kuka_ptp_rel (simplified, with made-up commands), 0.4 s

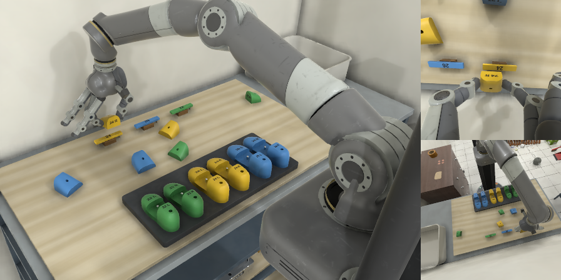R joints 1 66 24 49 -46 75 -92, 820 113 89, 9 0 -100, 0 100 0, 42, tips 0 -33 175, 30 124 158, 0 32 178, -30 127 155. Torso joints 769. Base. Camera -168 576 781, 60 -54 -59, -64 -76 3

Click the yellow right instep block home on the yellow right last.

PTP_REL {A1 7.19, A2 -14.33, A3 1.90, A4 25.34, A5 3.28, A6 -11.57, A7 7.14}
GRIP(27.1)
